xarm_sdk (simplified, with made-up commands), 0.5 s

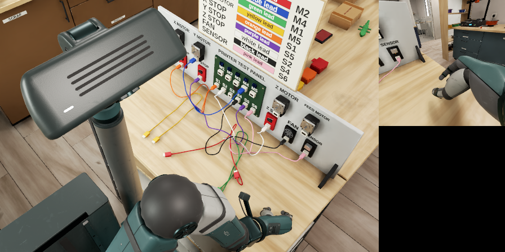R 159 502 50, -37 60 -71, 85 53 0, 16, tips 15 25 124, 15 69 126, 6 44 74. Base. Camera 296 27 1009, -45 42 -78, 69 73 -1
arm.set_servo_cartesian([158.9, 502.2, 50.5, -179.8, -44.5, 121.7])
arm.set_gripper_position(143)
arm.move_thumb(14.8, 25.3, 124.5)
arm.move_index(15.3, 68.8, 125.8)
arm.move_middle(6.4, 43.9, 74.1)
base.move(0.0, 0.0, 0.0)

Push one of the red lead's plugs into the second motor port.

arm.set_servo_cartesian([116.0, 498.7, 70.4, -180.6, -49.8, 124.6])
arm.set_gripper_position(116)
arm.move_thumb(14.8, 26.6, 124.5)
arm.move_index(15.3, 66.5, 125.8)
arm.move_middle(6.4, 44.0, 74.3)
base.move(0.1, 0.0, 0.0)
